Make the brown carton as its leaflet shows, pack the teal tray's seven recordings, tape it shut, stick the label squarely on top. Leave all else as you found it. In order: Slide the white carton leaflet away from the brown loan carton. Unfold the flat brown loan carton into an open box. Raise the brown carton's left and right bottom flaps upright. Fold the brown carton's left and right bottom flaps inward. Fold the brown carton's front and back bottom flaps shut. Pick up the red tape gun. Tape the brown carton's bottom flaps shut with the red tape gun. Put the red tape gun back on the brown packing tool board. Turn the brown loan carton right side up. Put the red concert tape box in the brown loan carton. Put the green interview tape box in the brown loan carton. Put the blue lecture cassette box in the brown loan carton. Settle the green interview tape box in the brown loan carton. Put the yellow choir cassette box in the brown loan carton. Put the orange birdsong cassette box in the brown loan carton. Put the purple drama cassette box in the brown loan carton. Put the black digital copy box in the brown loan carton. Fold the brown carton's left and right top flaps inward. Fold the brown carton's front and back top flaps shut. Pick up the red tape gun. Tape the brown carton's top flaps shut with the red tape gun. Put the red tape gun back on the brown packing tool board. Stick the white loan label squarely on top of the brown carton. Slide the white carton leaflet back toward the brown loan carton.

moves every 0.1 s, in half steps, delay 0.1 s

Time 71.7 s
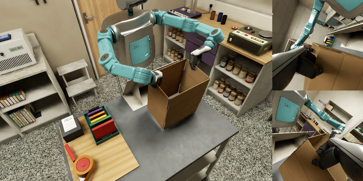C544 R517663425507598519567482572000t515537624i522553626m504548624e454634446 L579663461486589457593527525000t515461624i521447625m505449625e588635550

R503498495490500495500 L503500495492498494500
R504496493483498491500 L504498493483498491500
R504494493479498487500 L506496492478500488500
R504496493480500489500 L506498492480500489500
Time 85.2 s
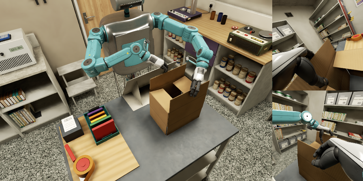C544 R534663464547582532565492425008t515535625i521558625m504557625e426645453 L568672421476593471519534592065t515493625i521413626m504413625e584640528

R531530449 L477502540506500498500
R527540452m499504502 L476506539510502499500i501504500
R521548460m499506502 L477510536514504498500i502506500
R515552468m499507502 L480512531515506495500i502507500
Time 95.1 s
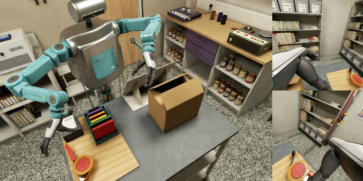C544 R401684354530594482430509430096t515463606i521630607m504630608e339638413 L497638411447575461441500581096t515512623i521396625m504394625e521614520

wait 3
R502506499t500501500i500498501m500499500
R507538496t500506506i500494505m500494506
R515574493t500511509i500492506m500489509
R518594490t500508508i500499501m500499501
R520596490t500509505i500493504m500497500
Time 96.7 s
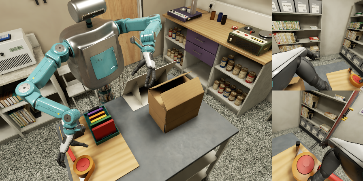C544 R407713351530594482430509430096t515478617i521614618m504617618e347649410 L497638411447575461441500581096t515512623i521396625m504394625e521614520

R517554488e530520495
R525578486e546530492
R525574486
R517562488
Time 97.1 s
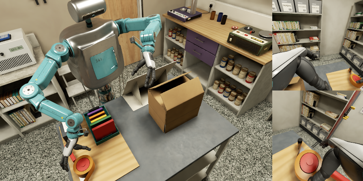C544 R410722349530594482430509430096t515475615i521619616m504620617e353653409 L497638411447575461441500581096t515512623i521396625m504394625e521614520

R514556492
R511544495
R505524496
hold
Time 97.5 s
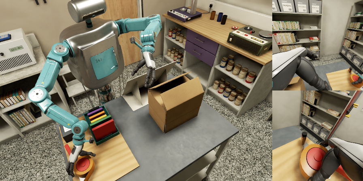C544 R413734347530594482430509430096t515475615i521619616m504620617e360659410 L497638411447575461441500581096t515512623i521396625m504394625e521614520

hold
Rt500503502i500495503m500495503
Rt500504503
Ri500495503m500495503
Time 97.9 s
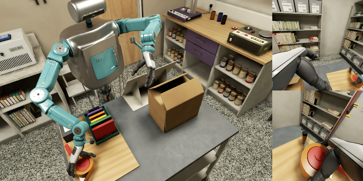C544 R413735347530594482430509430096t515476616i521616618m504617619e360659410 L497638411447575461441500581096t515512623i521396625m504394625e521614520

Rt500503502i500496503m500496503
Ri500496503m500496503
Rt500502501i500501499m500496503
Rt500502502m500495503
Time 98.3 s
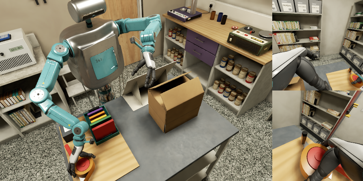C544 R413735346530594482429509430096t515480619i521613621m504612622e360659410 L497638411447575461441500581096t515512623i521396625m504394625e521614520

Rt500503502m500495503
Rt500506503m500494501
Rt500507503i500501500m500499500
Rt500506502i500498501m500497501
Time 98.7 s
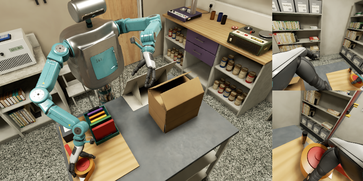C544 R413735347530594482430509430096t515483621i521614619m504608625e360659410 L497638411447575461441500581096t515512623i521396625m504394625e521614520

R500500500t500521504i500489504m500490502
Rt501535504i499479506m500483502
Rt501539502i499477505m500481501
Rt500535502m500480501
hold
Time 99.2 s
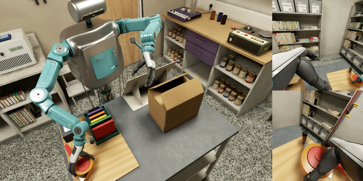C544 R413735347530594482429508430096t516492623i521608621m504607625e360659410 L497638411447575461441500581096t515512623i521396625m504394625e521614520

hold
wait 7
Rt498534502m501478502
hold
hold
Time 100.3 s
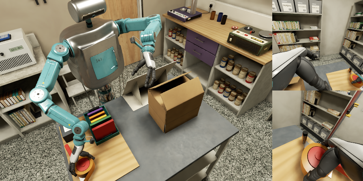C544 R413735347530594482430509429096t516490623i521610620m504609625e360659410 L497638411447575461441500581096t515512623i521396625m504394625e521614520

R499458496 L499500498
R499412496
R501380496 L498498499
R499376502 L496500501
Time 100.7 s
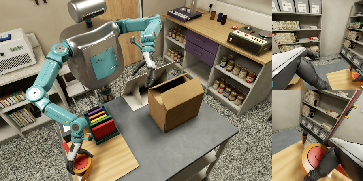C544 R413724346530594482430509430096t515490623i521610620m504609625e357656409 L497638410447575461441500581096t515512623i521396625m504394625e521614520

R501378502500498500500e477450494 L498500499500502500500
R502384501502492501500e482452495
R507406508508474506500 L498500499
R512432517514456512500
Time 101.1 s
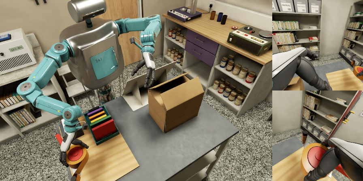C544 R413700347530594484433509427096t515490623i521610620m504609625e352646408 L497638410447575462442500581096t515512623i521396625m504394625e521614520

R513464523517444516500
R518490526517438516500 L498500499
R514500525515436514500
R513498521510434514500t500533502i500480505m500476502 L498500499500502500500
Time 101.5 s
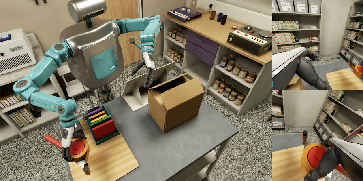C544 R416695353522597506466514407096t515490623i521610620m504609625e349642408 L496638410447575462442500581096t515512623i521396625m504394625e521614519

R510494520508432512500 L498498499
R510492520505432511500
R507488517500434508500 L499500498
R506486513496432507500 L498500499498500501500
